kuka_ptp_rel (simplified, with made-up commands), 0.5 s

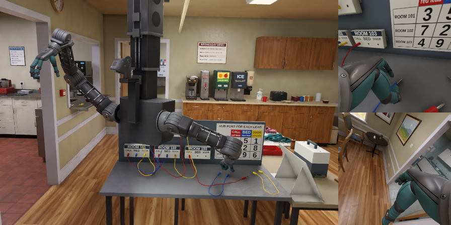R joints 152 44 -101 81 -74 99 -143, 470 -252 739, 0 0 -100, 100 0 0, 96, tips 15 -12 123, 21 106 124, 4 106 125, -13 107 122. L joints -38 70 -112 92 -88 -19 64, -493 400 52, -44 22 -87, 44 90 0, 15, tips 17 -26 106, 17 -68 108, 7 -44 74, -10 -40 66. Torso joints 412. Base. Camera 1198 952 812, -82 -53 -19, -55 84 3

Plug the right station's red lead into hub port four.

L: PTP_REL {A1 0.63, A2 0.15, A3 -0.05, A4 -5.44, A5 14.72, A6 2.56, A7 -21.54}
